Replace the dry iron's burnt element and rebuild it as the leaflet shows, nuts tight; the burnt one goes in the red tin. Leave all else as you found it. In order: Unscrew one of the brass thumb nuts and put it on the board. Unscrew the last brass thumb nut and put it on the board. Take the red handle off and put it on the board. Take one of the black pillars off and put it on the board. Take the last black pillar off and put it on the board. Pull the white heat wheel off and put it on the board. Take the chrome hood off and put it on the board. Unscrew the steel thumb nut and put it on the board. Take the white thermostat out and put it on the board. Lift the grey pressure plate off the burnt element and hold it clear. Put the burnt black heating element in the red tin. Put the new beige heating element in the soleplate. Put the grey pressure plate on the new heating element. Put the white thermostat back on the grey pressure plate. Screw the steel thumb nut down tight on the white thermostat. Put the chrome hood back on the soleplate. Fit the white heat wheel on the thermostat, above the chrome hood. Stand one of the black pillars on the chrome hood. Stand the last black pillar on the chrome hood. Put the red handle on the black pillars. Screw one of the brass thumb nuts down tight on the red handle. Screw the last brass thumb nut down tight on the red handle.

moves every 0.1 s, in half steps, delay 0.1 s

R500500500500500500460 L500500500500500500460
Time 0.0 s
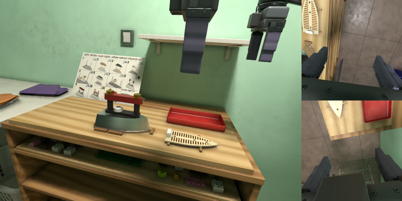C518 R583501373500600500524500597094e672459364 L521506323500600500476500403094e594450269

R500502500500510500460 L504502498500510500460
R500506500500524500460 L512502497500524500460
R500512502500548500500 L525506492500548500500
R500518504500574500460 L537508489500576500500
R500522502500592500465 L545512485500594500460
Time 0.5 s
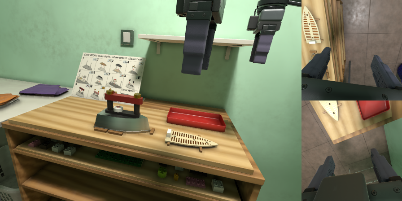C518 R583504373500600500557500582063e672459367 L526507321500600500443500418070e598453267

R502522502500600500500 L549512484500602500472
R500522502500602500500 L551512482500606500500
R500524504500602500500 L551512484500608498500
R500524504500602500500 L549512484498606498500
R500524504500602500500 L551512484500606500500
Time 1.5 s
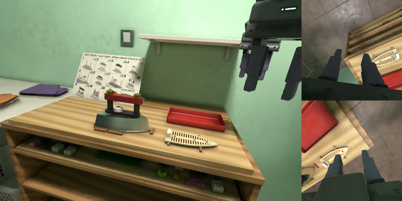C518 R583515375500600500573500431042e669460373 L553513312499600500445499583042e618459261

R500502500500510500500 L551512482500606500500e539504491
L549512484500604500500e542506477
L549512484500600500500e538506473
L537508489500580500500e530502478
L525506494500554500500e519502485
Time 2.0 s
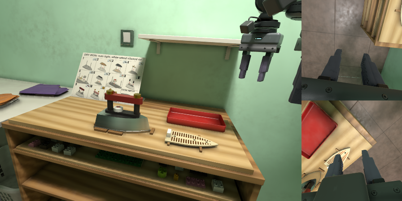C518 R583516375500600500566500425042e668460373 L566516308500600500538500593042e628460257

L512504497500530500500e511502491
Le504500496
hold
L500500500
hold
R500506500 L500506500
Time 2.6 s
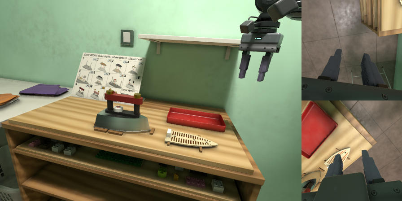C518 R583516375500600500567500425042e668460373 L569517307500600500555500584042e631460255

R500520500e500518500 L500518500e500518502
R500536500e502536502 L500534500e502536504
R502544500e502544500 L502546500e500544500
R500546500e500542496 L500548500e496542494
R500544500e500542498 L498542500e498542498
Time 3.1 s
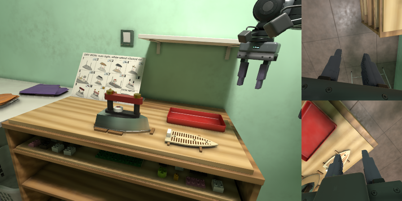C518 R583523375500600500567500425042e668466372 L569524307500600500555500584042e630467254

R500532500e501540510 L500530500e509538511
Re501522510 L502514500e509522511
L500504502e502504504
R498500500 L498500500e496498498
Le498500496
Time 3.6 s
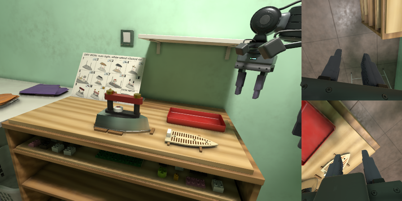C518 R583529375500600500567500425042e668474373 L569530307500600500555500584042e631474255

hold
hold
B501502497
B504506492
B508511486
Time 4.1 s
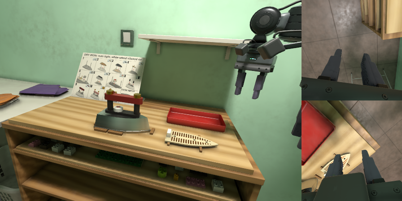C518 R583530375500600500566500425042e669474372 L569531307500600500555500584042e630474255

B511515481
B514519475
B517524469
B520528463
B523531458
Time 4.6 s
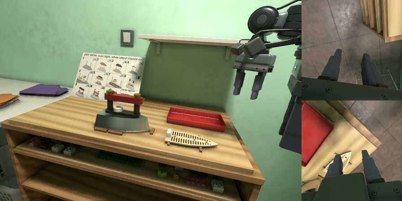C518 R581530373500600500560500420042e666474363 L561531307500600500562500579042e618474250

B526535453
B529538448
B531541444
B533544441
B536547437
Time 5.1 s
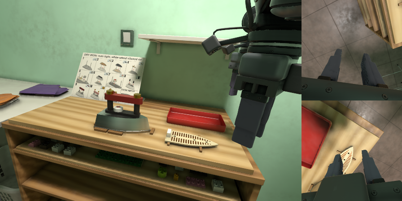C518 R574530370500600500542500409042e654474340 L541531309500600500577500564042e581474241

B538549433
B540551430
B542553428
B543554426
B543555424
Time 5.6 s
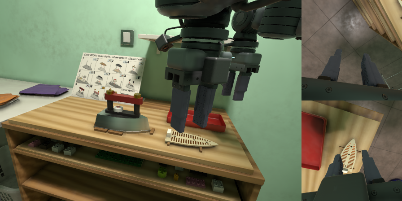C518 R566530368500600500519500402042e639474322 L520531317500600500590500544042e546474240

B544556423
B545557422
B545557422
B545557422
B544556423
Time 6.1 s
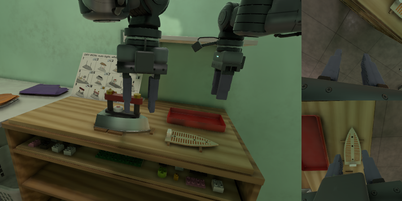C518 R556530368500600500489500401042e612474303 L496531333500600500599500515042e499474252

B544555424
B543554425
B542553427
B540552430
B538550433
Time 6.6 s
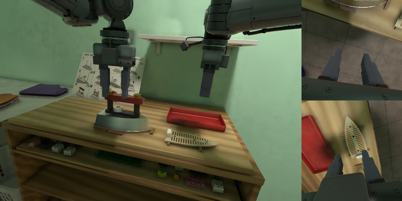C518 R547530371500600500461500408042e581474293 L479531355500600500599500486042e459474277

B536547436
B534544439
B532542443
B530539447
B527536452
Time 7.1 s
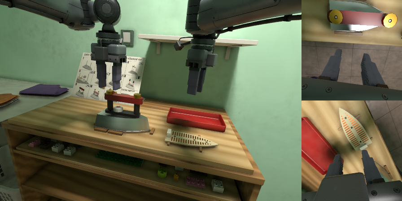C518 R540530376500600500440500420042e554474291 L471531376500600500593500463042e432474306

B523532457
B520528462
B518524468
B515520474
B511516479
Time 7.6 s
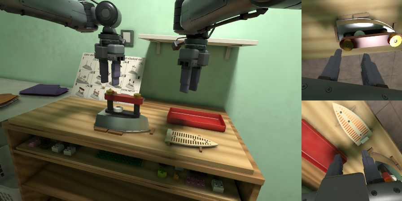C518 R536530380500600500428500431042e537474294 L468531391500600500586500448042e418474328

B508512484
B505507490
hold
hold
hold
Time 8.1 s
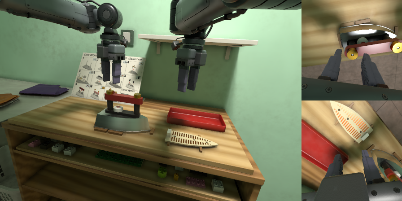C518 R535530381500600500424500435042e531474295 L468530396500600500583500444042e415474335

hold
hold
L498512494
L495524490
L495534490
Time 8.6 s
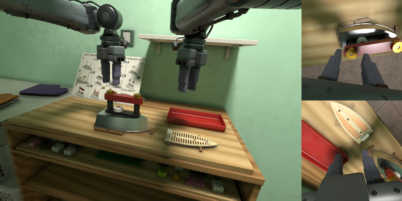C518 R535530381500600500424500435042e532474295 L468532395500600500583500444042e413474335

L498540494
L498532498
L498520500498500500460
L500510498498500500460
L502502500500500500460
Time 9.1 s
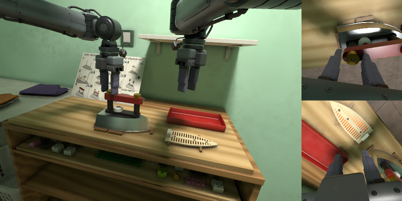C518 R535530381500600500424500435042e531474295 L467540394500600500583500444042e404475343

hold
L500498500500500500471
hold
L498498500500492500500
L498498500500450500500
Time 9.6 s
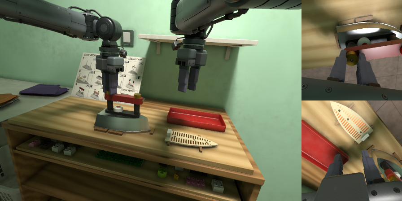C518 R535530381500600500424500435042e532474295 L467540394500600500583500445024e404475343

L498498500500406500500
L498498500500386500500
L500498500500382500500
L500498500500380500500
L500498500500380500500
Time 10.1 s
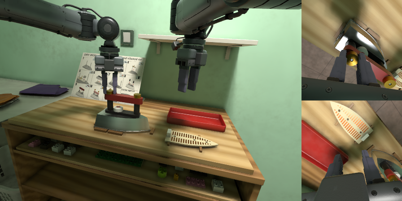C518 R535530381500600500424500435042e532474295 L467540394500600500595500532024e402475338

L500498500500382500500
L500498500500382500500
L500498500500382498500
L500498500500384498500
L500498500500384500500
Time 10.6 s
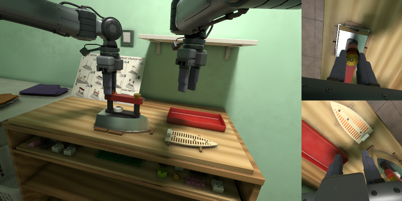C518 R535530381500600500424500435042e532474295 L467540394500600500511500599024e400475335

L500498502500384500500
L500498502500384500500
L500498502500384500500
L500498502500382500500
L500498502500382500500
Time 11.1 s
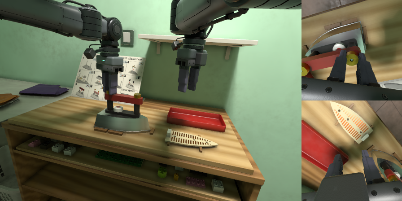C518 R535530381500600500424500435042e532474295 L467540394500600500410500543024e401475335

L500498502500384500500
L500498502500384500500
L500498502500384500500
L500498502500384500500e533500508
L500498502500384500500
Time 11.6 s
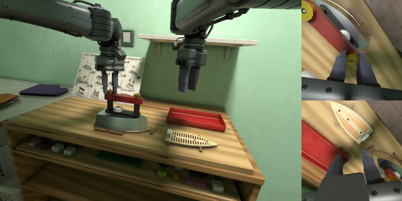C518 R535530381500600500424500435042e532474295 L467540394500600500415500447024e405475336

L500498502500384500500
L500498502500382500500e516502501
L500498502500382498500e504500494
L500498500500384498500e500500494
L498498500500384500500e498500498
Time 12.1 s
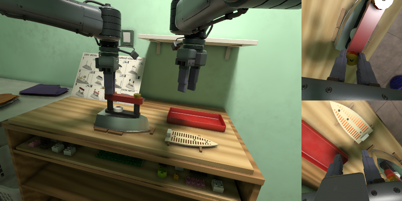C518 R535530381500600500424500435042e531474295 L467540394500600500511500401024e412475337

L498498500500384500500e500500500
L500498500500390500500e498500502
L500498500500432500500
L500498500500476500511
hold
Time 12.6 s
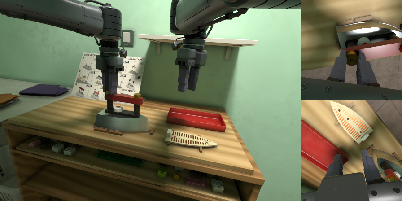C518 R535530381500600500424500435042e531474295 L467540394500600500583500444024e412475337

L500500500500506500500
L500500500500548500500
L500500500500592500500
L498500500500612500500
L498498500500616500500
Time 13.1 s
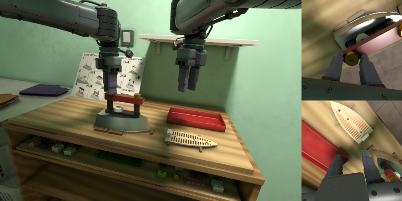C518 R535530381500600500424500435042e531474295 L467540394500600500549500413035e409475337

L498500500500616500500
L500500500500616500500
L500500500500616500500
L500500500500616500500
L500500500500616500500
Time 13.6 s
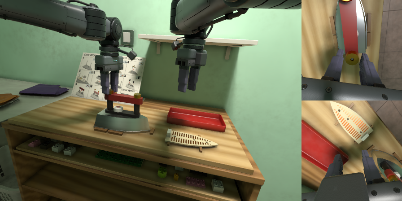C518 R535530381500600500424500435042e531474295 L467540394499600500442500418035e402475335

L502500500500616500500
L500500500500616498500
L500500500498616500500
L500500498498616500500
L502500500500616500500
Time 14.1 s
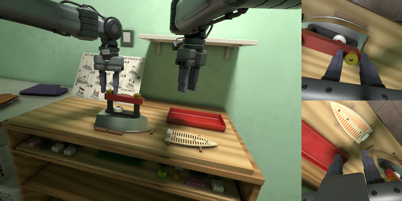C518 R535530381500600500424500435042e531474295 L467540394500600500401500516035e399475334

L500500500500616500500
L500500500500616500500
L502500500500616500500
L500500500500616500500
L500498500498616500500e517502521
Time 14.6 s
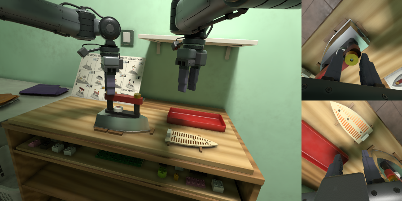C518 R535530381500600500424500435042e531474295 L467540394500600501472499596035e400475336

L500500500498616500500
L500500502500616500500
L500500498500618500500
L500500500500616500500e512500525
L500500500500616502500e509500515
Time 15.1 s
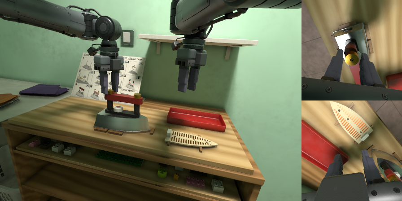C518 R535530381500600500424500435042e531474295 L467540394500600500574500567035e403475343

L500500500500616502500e506500502
L500500498498616500500e502500496
L500500500498616500500e502500498
L500500500500618500500e500500500
L500500500500618500500e498502502
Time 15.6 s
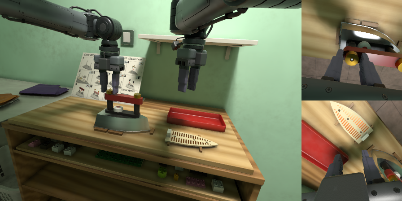C518 R535530381500600500424500435042e531473295 L467540394500600500593500463035e405474345

L500500500500610500465e498502502
L500500500500568500500
L500500500500524500500
L500500500
hold
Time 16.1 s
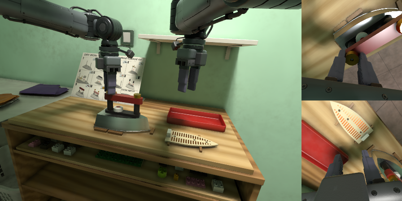C518 R535530381500600500424500435042e531474295 L467540394500600500552500414026e405475345

hold
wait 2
L500500500500450500500
L500500500500400500500
L500500500500384500500
L500500500500382500500
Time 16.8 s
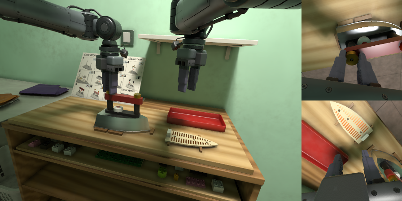C518 R535530381500600500424500435042e531474295 L467540394500600500586500448026e404475342

L500500500500382500500
L500500500500384500500
L500500500500384500500
L500500500500384500500
L500500500500384500500
